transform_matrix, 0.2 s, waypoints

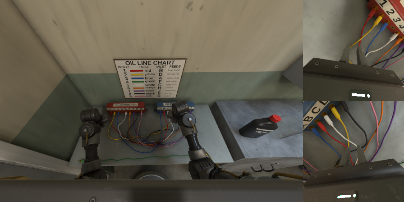R 499 -161 86, 12 -1 -99, -33 -94 -3, 21. L 478 331 85, 25 2 -97, 40 -91 9, 21. Base. Head 0 50. Camera 127 0 771, 64 0 -77, 0 -100 0
right matrix: 0.937 -0.330 0.118 0.499 -0.331 -0.943 -0.009 -0.161 0.114 -0.031 -0.993 0.086; gripper: 0.021
left matrix: 0.882 0.400 0.251 0.478 0.408 -0.913 0.019 0.331 0.237 0.085 -0.968 0.085; gripper: 0.021
base: 0.000 0.000 0.000
head: 0.001 0.881

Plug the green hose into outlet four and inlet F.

right matrix: 0.834 -0.541 0.106 0.450 -0.543 -0.840 -0.018 -0.204 0.099 -0.042 -0.994 0.085
left matrix: 0.752 0.606 0.261 0.426 0.619 -0.785 0.040 0.356 0.229 0.131 -0.965 0.084
